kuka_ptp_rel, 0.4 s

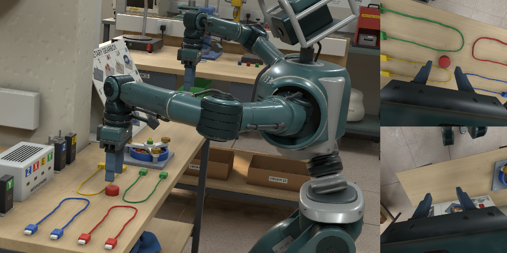R joints 119 56 -96 113 -68 101 -123, 386 -237 173, 0 0 -100, -1 100 0, 60. L joints 107 66 -105 102 -84 90 -145, 445 352 55, 0 1 -100, 0 100 1, 56. Torso joints 312. Base. Camera 38 1747 574, 16 -95 -26, -98 -19 9

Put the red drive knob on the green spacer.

L: PTP_REL {A1 -3.20, A2 0.22, A3 -0.93, A4 0.00, A5 -2.06, A6 -3.50, A7 -0.24}
L: GRIP(47.7)
